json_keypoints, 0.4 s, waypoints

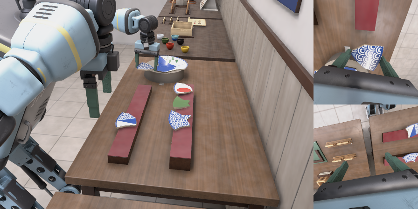R 376 -254 309, 0 0 -100, 0 100 0, 110. L 403 478 102, -5 3 -100, -98 19 6, 83. Base. Camera 543 -831 625, -6 87 -49, 100 7 2
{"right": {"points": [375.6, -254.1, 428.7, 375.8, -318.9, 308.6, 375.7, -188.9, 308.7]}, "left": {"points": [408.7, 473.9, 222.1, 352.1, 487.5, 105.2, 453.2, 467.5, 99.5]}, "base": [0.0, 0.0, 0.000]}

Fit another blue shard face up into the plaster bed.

{"right": {"points": [375.9, -254.1, 428.6, 376.0, -319.0, 308.5, 376.0, -189.0, 308.6]}, "left": {"points": [426.4, 628.2, 233.0, 374.7, 663.2, 120.6, 450.2, 612.2, 107.7]}}
